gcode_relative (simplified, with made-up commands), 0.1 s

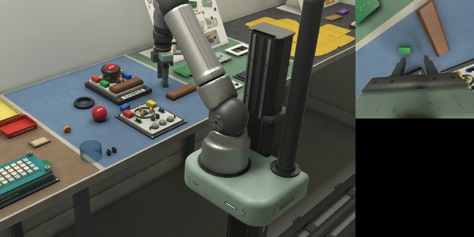R -177 -511 49, 0 0 -100, 40 91 0, 49. Base. Camera 1028 763 883, -62 -61 -50, -71 70 3

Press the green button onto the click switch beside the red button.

G91 G1 X-8.1 Y-4.8 Z-1.2 A0.0 B0.2 C-1.2 S49.1
